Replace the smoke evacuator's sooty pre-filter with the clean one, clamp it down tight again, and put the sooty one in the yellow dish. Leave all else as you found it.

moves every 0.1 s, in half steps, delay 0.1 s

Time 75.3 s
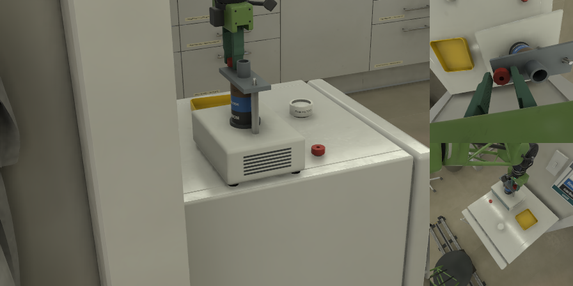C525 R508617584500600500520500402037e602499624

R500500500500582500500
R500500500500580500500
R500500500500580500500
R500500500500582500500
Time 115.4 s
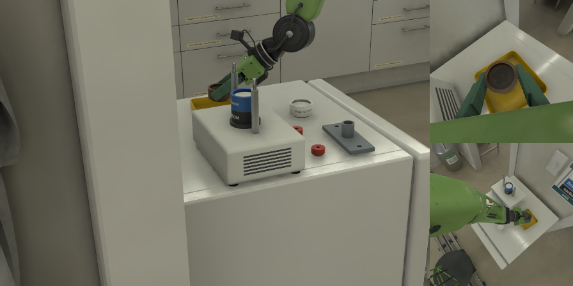C525 R495649631422562513516500599056e592505637

hold
hold
hold
R499512498
R499526498
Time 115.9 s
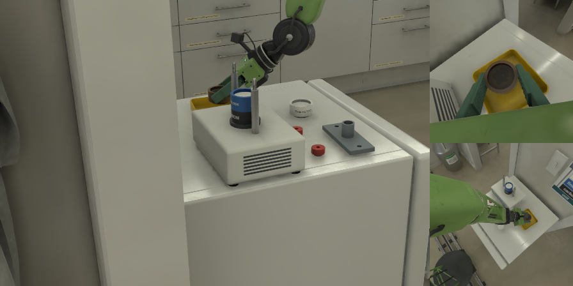C525 R495649632423562513516500599056e592506637

R500534500
R500530500
R500524500
R500522500
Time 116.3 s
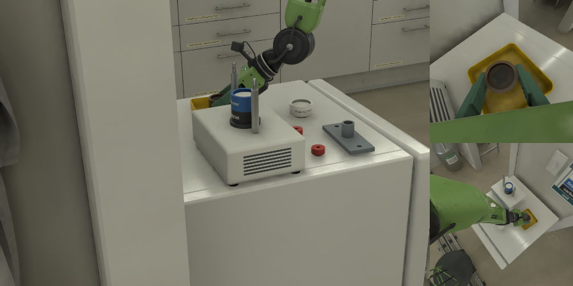C525 R495655632423562513517500599056e588510636

R502514499
hold
hold
hold
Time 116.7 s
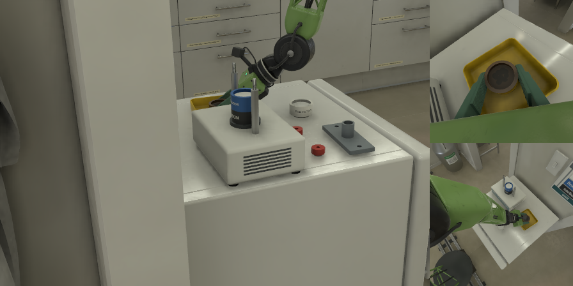C525 R495658631422562513516500599056e587512636

R498502501500500500511
hold
hold
hold
R506488498
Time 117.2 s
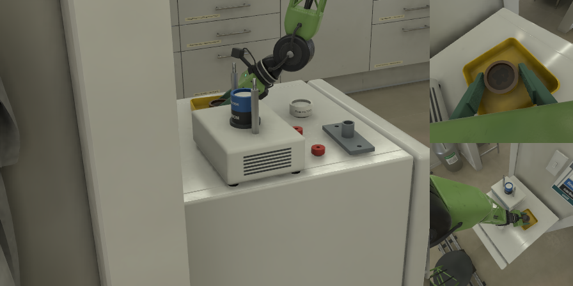C525 R495659631422562513516500599067e587513636

R512470499
R528454497
R550452495
R574460491501500498511
